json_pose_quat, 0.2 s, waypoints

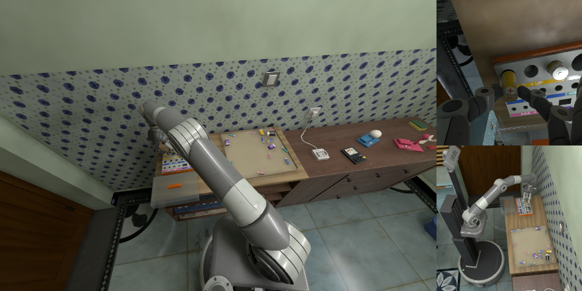R 519 530 931, -18 -2 -98, 0 -100 2, 22, tips 0 -23 176, 30 114 166, 0 22 178, -30 111 168. Base. Camera 16 163 1652, 62 4 -78, 7 -100 0
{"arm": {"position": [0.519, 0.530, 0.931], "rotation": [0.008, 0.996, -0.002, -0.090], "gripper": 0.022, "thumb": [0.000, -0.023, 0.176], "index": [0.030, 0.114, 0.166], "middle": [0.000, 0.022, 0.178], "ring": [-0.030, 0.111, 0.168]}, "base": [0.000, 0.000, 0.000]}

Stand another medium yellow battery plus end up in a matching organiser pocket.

{"arm": {"position": [0.520, 0.529, 0.927], "rotation": [0.009, 0.996, -0.002, -0.090], "gripper": 0.007, "thumb": [0.000, -0.020, 0.175], "index": [0.030, 0.117, 0.164], "middle": [0.000, 0.018, 0.177], "ring": [-0.030, 0.112, 0.167]}}
